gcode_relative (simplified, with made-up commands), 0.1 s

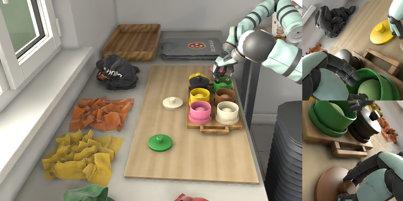R 440 -285 37, 0 0 -100, 79 61 0, 18, tips 13 22 104, 20 52 106, 6 53 105. L 446 -142 92, 0 0 -100, -98 22 0, 23, tips 13 -22 104, 20 -58 106, 5 -57 105. Base. Camera 603 987 690, 12 -84 -53, -99 -11 -5

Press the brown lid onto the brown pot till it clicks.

T1 G91 G1 X0.0 Y0.0 Z0.0 A0.0 B0.0 C0.0 S2.9
T2 G91 G1 X0.8 Y0.1 Z1.6 A0.0 B0.0 C0.0 S25.9
T2 M100 (thumb) -0.2 1.4 0.8
T2 M100 (middle) 0.0 -1.5 -0.1
